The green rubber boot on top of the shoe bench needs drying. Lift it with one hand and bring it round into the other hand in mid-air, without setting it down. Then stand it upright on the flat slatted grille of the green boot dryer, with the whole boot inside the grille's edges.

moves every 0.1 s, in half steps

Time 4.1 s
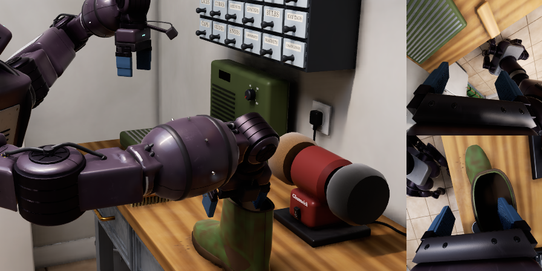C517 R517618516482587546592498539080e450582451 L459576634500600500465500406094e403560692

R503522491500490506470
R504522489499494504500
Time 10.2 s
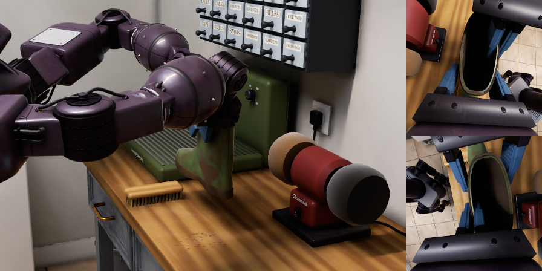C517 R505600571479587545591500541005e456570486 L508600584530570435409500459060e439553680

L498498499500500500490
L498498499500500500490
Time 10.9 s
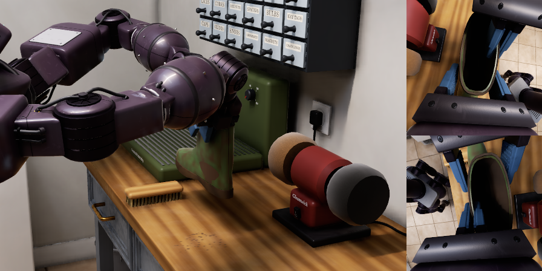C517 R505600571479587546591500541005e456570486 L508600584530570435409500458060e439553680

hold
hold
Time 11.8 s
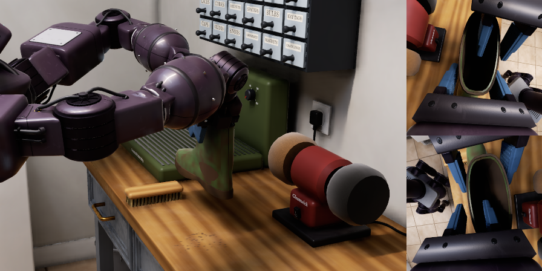C517 R505600571479587546591500541036e456570486 L508600584530570435409500459061e439553680

R504478489
R508456478
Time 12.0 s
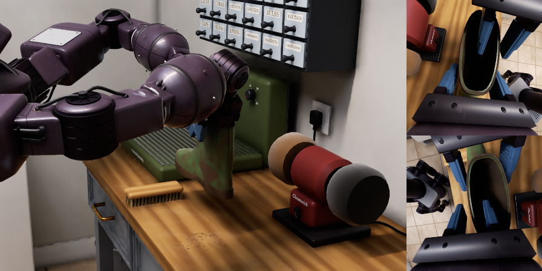C517 R506599570479587545591500541036e456569486 L508600584530570435409500459062e439553680

R501440464 L499498508
R487434450 L497498520500496500500
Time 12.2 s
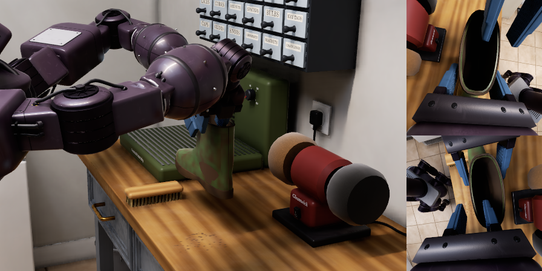C517 R506592566479587546591500541036e456566484 L508600585530570435409500459062e439554680

R468436443 L493498547500490500500
R450444441 L491498576500486500500e437534538
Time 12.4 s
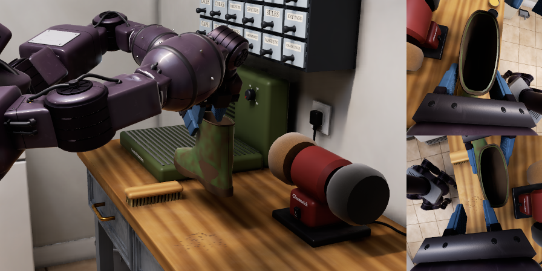C517 R504585560480587546591500541036e455563476 L507601589532570436411500455062e435556683

R446460450 L490498596500482500500
R460476464 L488498607500480500500
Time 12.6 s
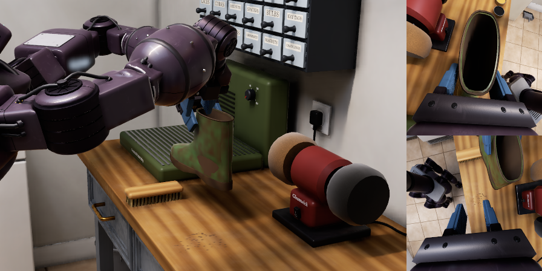C517 R498580554480587546591500541036e454561468 L506601600536570438414500450062e427561687

R477488481 L489498609500480500500
L490500612500478500500e414540525
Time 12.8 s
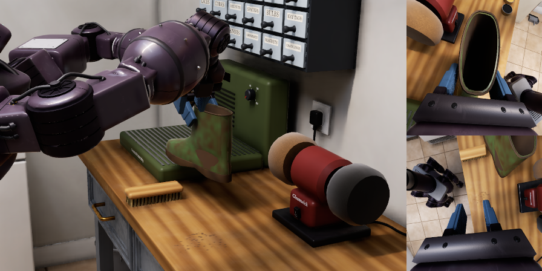C517 R495578552480587546591500541036e453561464 L505601612540570441418500443062e417567691

L489500611500478500500e416530518
R498500499 L489500611500478500500e422534514
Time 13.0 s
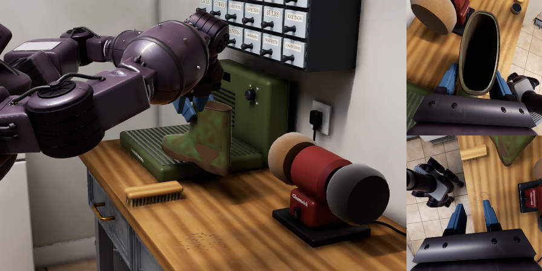C517 R495578552479587546591500541036e453561464 L503601624545570445423500437062e408570693

L489498611500480500500e428530510
R500500500 L489498611501480498500e434542505
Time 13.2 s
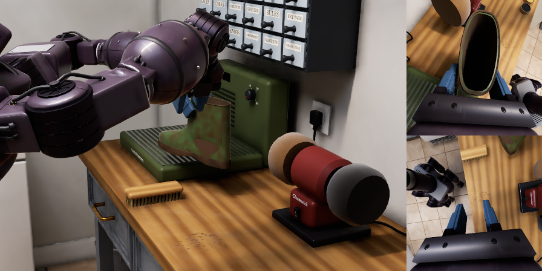C517 R495578552479587546591500541036e453561464 L502601636549570448428499431062e400573694

L489500611501478498500e444552501
L491500610500478500500
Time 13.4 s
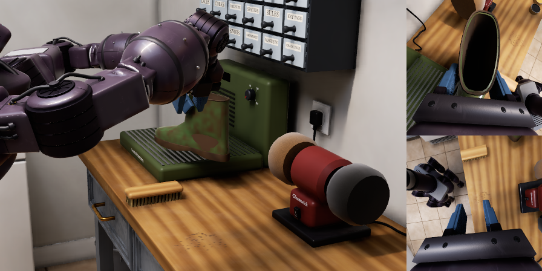C517 R495578552479587545591500541036e453561464 L501602648553570453434500425062e393579694

L489498611500478500500
L486498612500478500500
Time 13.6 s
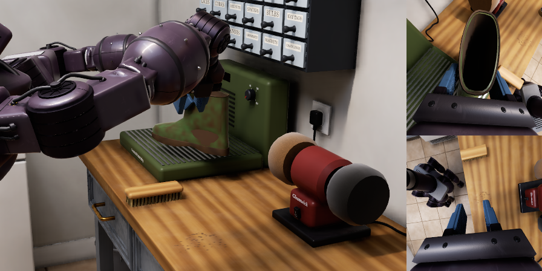C517 R495578552479587545591500541036e453561464 L499602660557570457440500420062e388582694

L489500611500478500500e467508496
L490500612500478500500e474502497
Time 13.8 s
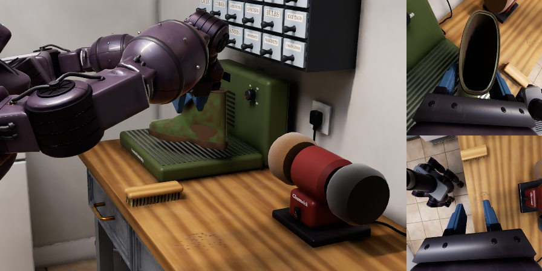C517 R495578552479587545591500541036e453561464 L498602672560570462447499415062e385583693

L489502611500480500500e480504497
L487508608500480500500e482508497
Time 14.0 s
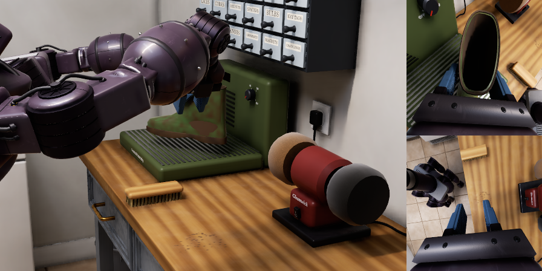C517 R495578551479587546591500541036e453561464 L497602681562570465452499412062e382584693

L490516596501480498500e488510498
L492528580503484499500
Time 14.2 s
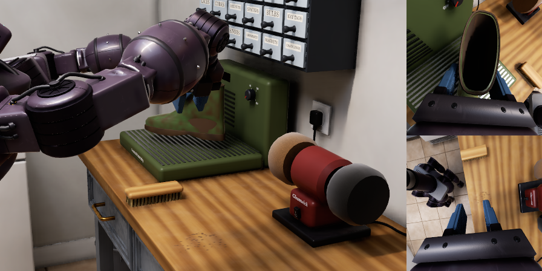C517 R495578552479587545591500541036e453561464 L495604695565570471460500408062e381585693

L495534554502490501500
L498528527500494500500
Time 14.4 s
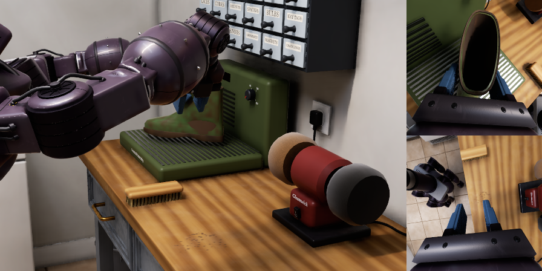C517 R495578552479587545591500541036e453561464 L494609702566570474463500407062e380587692

L499520508
L497512501
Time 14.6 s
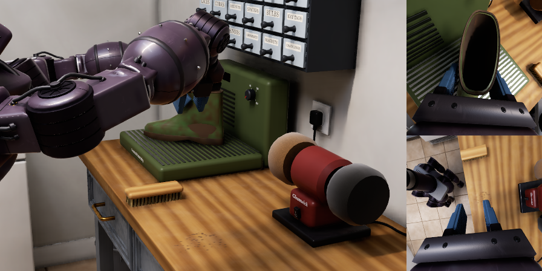C517 R495578552479587545591500541036e453561464 L494611703567570475465500406062e380589692

hold
L498502499
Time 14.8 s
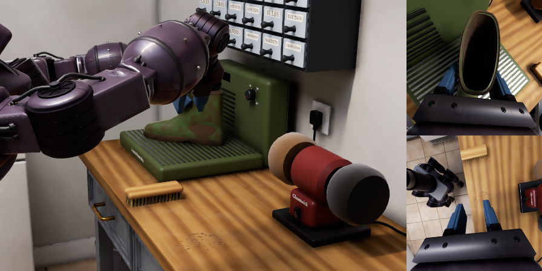C517 R495578551479587546591500541036e453561464 L494612703567570475465500406062e380589692

hold
hold
L498502499500500500533
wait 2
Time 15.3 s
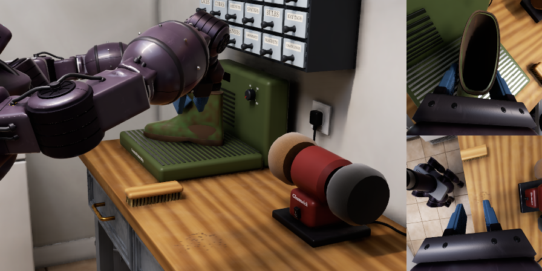C517 R495578551479587545591500541036e453561464 L494612703567570475465500406062e380589692

hold
hold
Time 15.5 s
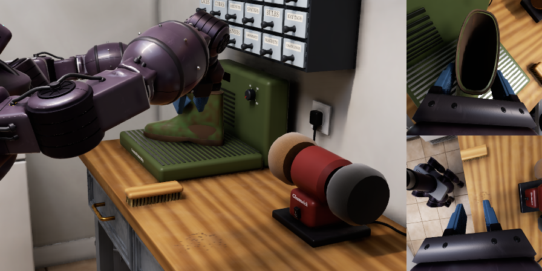C517 R495578551479587546591500541036e453561464 L494612703567570475465500406071e380589692

hold
hold
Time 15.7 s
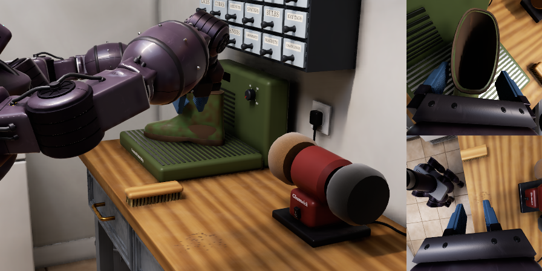C517 R495578551479587545591500541036e453561464 L494612703567570475465500406094e380589692

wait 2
L497498501
L495494502
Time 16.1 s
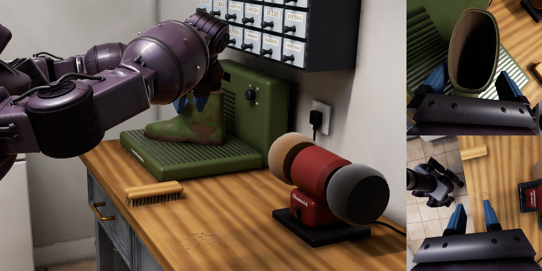C517 R495578551479587545591500541036e453561464 L494612703567570475465500406094e380589692

L485482507
L471468510
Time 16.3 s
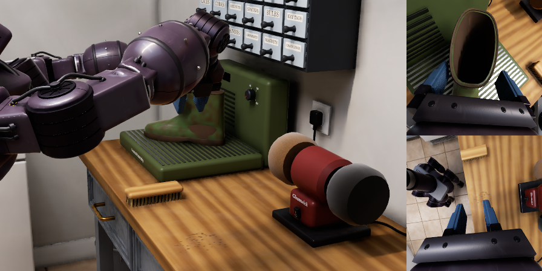C517 R495578552479587545591500541036e453561464 L491609704567570475465500406094e379589692

L453450519e465480496
L438434524e458480493
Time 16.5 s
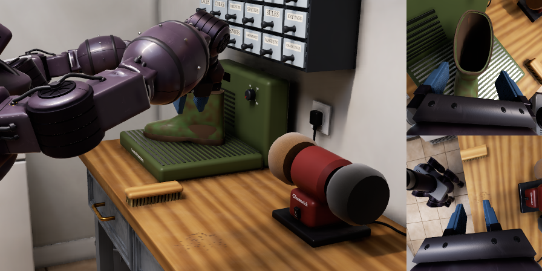C517 R495578552479587545591500541036e453561464 L486603706567570475465500406094e375587692

L431426525e463504490
L435430525e469508491
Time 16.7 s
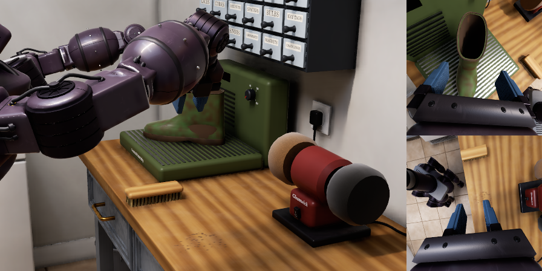C517 R495578551479587546591500541036e453561464 L478595708567570475465500406094e371587690

L452450520e479500494
L469468514e491506497
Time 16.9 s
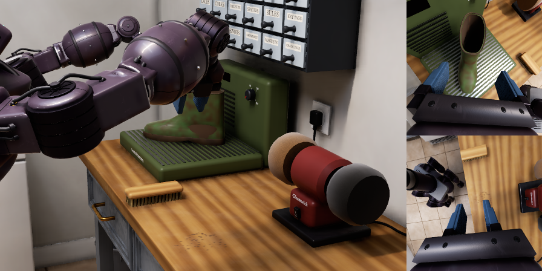C517 R495578551479587545591500541036e453561464 L473590710567570475465500406094e368587690

L485484505e500510500
L497496501e502506501
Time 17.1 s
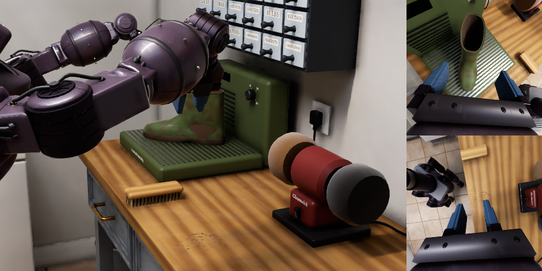C517 R495578551479587545591500541036e453561464 L472589711567570475465500406094e368588690

hold
hold
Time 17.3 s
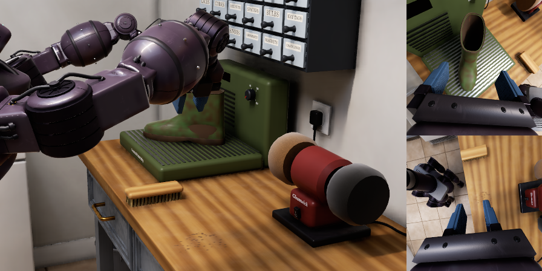C517 R495578552479587545591500541036e453561464 L472589711567570475465500406094e368588690

L500500500
hold
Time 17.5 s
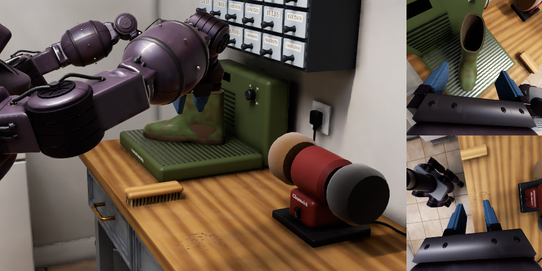C517 R495578551479587545591500541036e453561464 L472589711567570475465500406094e368588690

hold
hold
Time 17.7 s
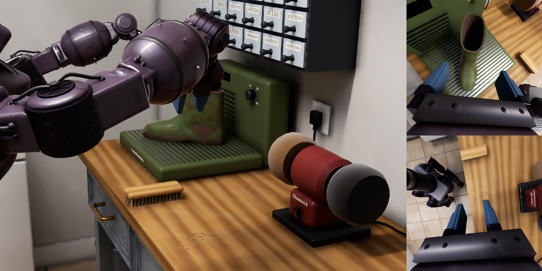C517 R495578551479587545591500541036e453561464 L472589711567570475465500406094e368588690

hold
hold
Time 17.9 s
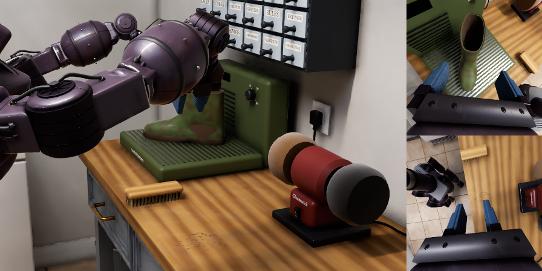C517 R495578551479587545591500541036e453561464 L472589711567570475465500406094e368588690

hold
hold
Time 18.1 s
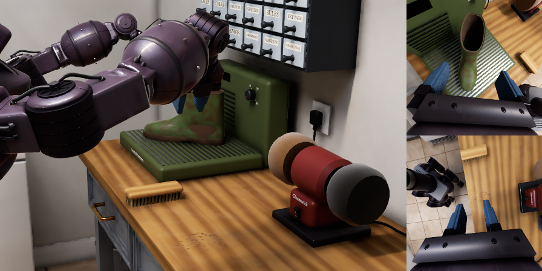C517 R495578551479587545591500541036e453561464 L472589711567570475465500406094e368588690

done
